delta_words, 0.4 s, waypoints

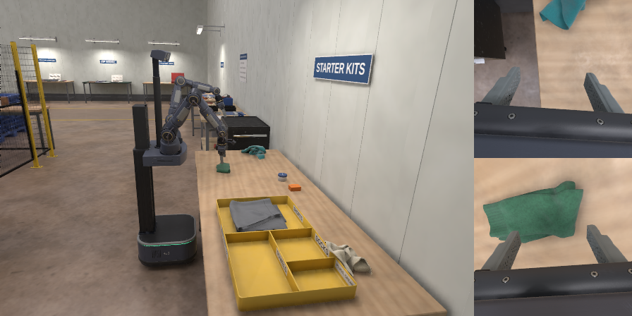R -87 665 2085, 5 97 23, -13 24 -96, 87. L -95 429 2633, 37 93 1, 2 0 -100, 84. Base. Camera 1594, 1 30 95, 100 -2 0

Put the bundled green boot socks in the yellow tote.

R right 10 up 5 away 72 tipnear 14 ccw 7 tipleft 2 open 11 L away 1 tipaway 0 B500500500
